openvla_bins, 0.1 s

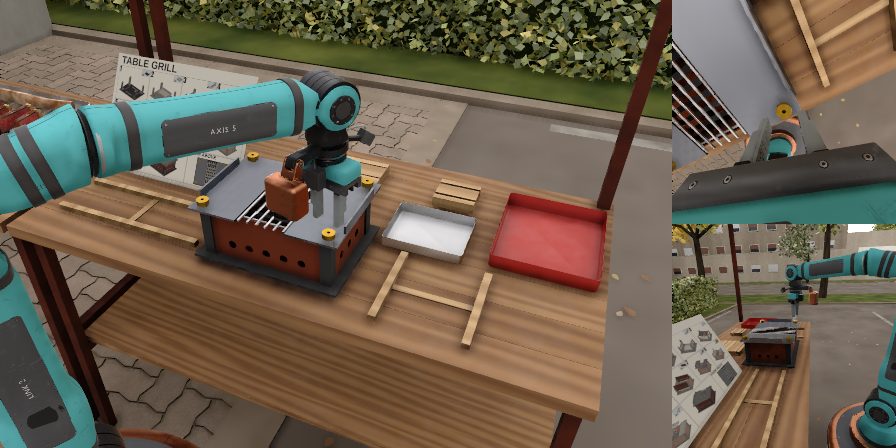R -14 -16 1059, 0 81 59, 78 37 -51, 38. Base. Camera 796, 0 -81 -59

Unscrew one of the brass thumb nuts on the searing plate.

128 134 132 128 128 128 87 128 128 128
